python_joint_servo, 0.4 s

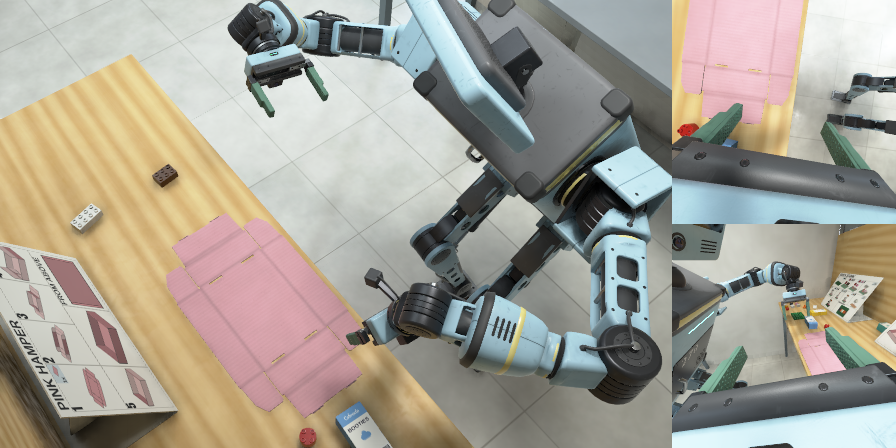R joints 64 60 3 112 -42 74 -52, 434 -266 1081, 9 99 -14, 98 -7 17, 110. L joints 138 47 -94 102 -68 71 -38, 535 156 934, 6 -42 -90, -100 1 -7, 110. Torso joints 304. Base. Camera 911 560 2146, -30 -44 -85, -82 57 0
right.servo_j([1.115, 1.043, 0.057, 1.962, -0.725, 1.299, -0.906])
right.gripper.move(0.110)
left.servo_j([2.403, 0.828, -1.644, 1.783, -1.183, 1.248, -0.663])
left.gripper.move(0.110)
torso.move(0.304)
base.move(0.000, 0.000, 0.000)

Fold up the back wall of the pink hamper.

right.servo_j([1.340, 1.003, -0.274, 1.894, -0.749, 1.265, -0.906])
left.servo_j([2.400, 0.829, -1.645, 1.783, -1.184, 1.245, -0.664])
torso.move(0.305)
